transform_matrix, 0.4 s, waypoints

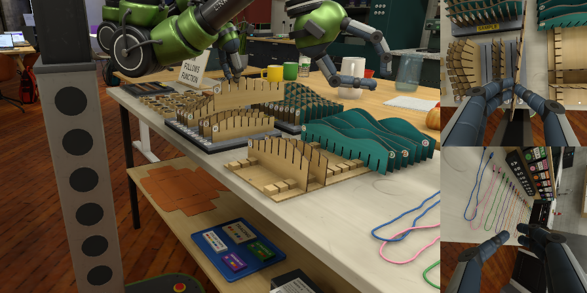R 336 -489 286, 57 -58 -59, 41 -42 81, 12, tips 0 -15 145, 12 14 147, -12 14 147. L 313 -11 207, 29 16 -94, 1 -99 -16, 0, tips 0 8 144, 12 -7 146, -12 -6 146. Base. Camera -100 -905 381, 35 86 -36, 92 -38 -1
right matrix: 0.716 0.409 0.566 0.336 0.698 -0.421 -0.579 -0.489 0.001 0.810 -0.587 0.286; gripper: 0.012; thumb: 0.000 -0.015 0.145; index: 0.012 0.014 0.147; middle: -0.012 0.014 0.147
left matrix: 0.956 0.007 0.295 0.313 -0.041 -0.987 0.158 -0.011 0.292 -0.163 -0.943 0.207; gripper: 0.000; thumb: 0.000 0.008 0.144; index: 0.012 -0.007 0.146; middle: -0.012 -0.006 0.146
base: 0.000 0.000 0.000

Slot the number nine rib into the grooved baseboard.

right matrix: 0.716 0.408 0.566 0.335 0.698 -0.420 -0.580 -0.488 0.001 0.810 -0.586 0.287; gripper: 0.013; thumb: 0.000 -0.016 0.146
left matrix: 0.947 0.176 0.270 0.298 0.121 -0.971 0.207 0.019 0.298 -0.163 -0.941 0.137; thumb: 0.000 -0.015 0.131; index: 0.012 0.013 0.135; middle: -0.012 0.014 0.135
